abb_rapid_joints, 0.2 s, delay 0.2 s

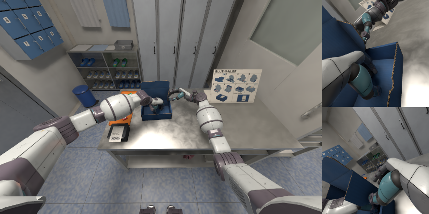R joints 37 14 -9 71 83 -56 7, 797 -77 926, -8 94 -34, 100 9 0, 41, tips 21 25 154, 29 86 155, 6 86 155. L joints 63 33 -74 86 53 -44 7, 728 24 824, 5 0 -100, -69 72 -3, 45, tips 22 -27 152, 30 -91 154, 6 -93 156. Torso joints 554. Base. Head 0 48. Camera 123 -1 1533, 67 0 -74, 0 -100 0
T_ROB_R: MoveAbsJ [37.3,13.9,-9.3,70.6,83.3,-56.2,6.6], vmax, fine, tool0;
T_ROB_R: g_MoveTo 41.0;
T_ROB_R: Set_thumb [21.4,24.9,153.8];
T_ROB_R: Set_index [29.5,86.2,154.9];
T_ROB_R: Set_middle [5.6,86.3,154.8];
T_ROB_L: MoveAbsJ [62.9,32.6,-74.2,85.9,53.1,-43.9,6.9], vmax, fine, tool0;
T_ROB_L: g_MoveTo 44.8;
T_ROB_L: Set_thumb [21.7,-27.1,152.2];
T_ROB_L: Set_index [29.9,-91.4,154.4];
T_ROB_L: Set_middle [6.1,-93.3,156.3];
Set_torso [553.9];
Set_base [0.0,0.0,0.0];
Set_head [0.0,47.8];

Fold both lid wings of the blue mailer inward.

T_ROB_R: MoveAbsJ [38.3,12.5,-10.5,70.2,81.7,-54.8,7.6], vmax, fine, tool0;
T_ROB_R: g_MoveTo 23.2;
T_ROB_R: Set_thumb [21.4,34.7,153.9];
T_ROB_R: Set_index [29.5,76.8,154.9];
T_ROB_R: Set_middle [5.6,76.9,154.8];
T_ROB_L: MoveAbsJ [56.2,34.6,-71.9,93.0,27.3,-38.8,17.8], vmax, fine, tool0;
T_ROB_L: g_MoveTo 48.4;
T_ROB_L: Set_thumb [21.9,-23.0,153.8];
T_ROB_L: Set_index [29.8,-92.1,154.9];
T_ROB_L: Set_middle [6.0,-92.1,154.9];
Set_torso [552.0];
Set_base [0.1,0.0,0.0];
